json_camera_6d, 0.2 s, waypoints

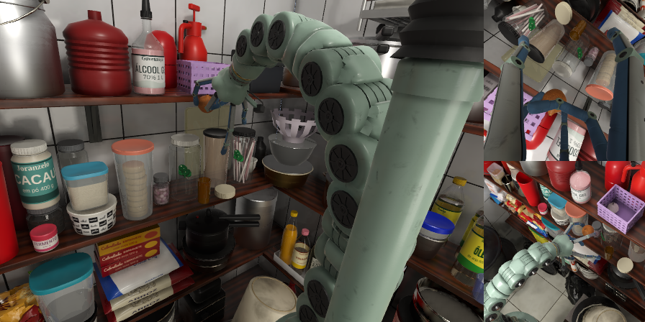R -93 -137 773, -44 32 84, -90 -13 -42, 122, tips 0 -112 189, 116 -38 181, -23 -31 116, -30 41 192, -49 -16 192. Camera 1927, 9 -92 -38
{"arm": {"position": [-0.093, -0.137, 0.773], "rotation": [0.024, 0.938, -0.347, -0.896, -0.134, -0.424], "gripper": 0.122, "thumb": [0.000, -0.112, 0.189], "index": [0.116, -0.038, 0.181], "middle": [-0.023, -0.031, 0.116], "ring": [-0.030, 0.041, 0.192], "little": [-0.049, -0.016, 0.192]}}

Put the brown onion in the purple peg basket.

{"arm": {"position": [-0.082, -0.194, 0.765], "rotation": [0.025, 0.962, -0.270, -0.885, -0.105, -0.455], "gripper": 0.108, "thumb": [0.000, -0.111, 0.189], "index": [0.117, -0.038, 0.181], "middle": [-0.023, -0.031, 0.117], "ring": [-0.025, 0.035, 0.191], "little": [-0.041, -0.013, 0.191]}}
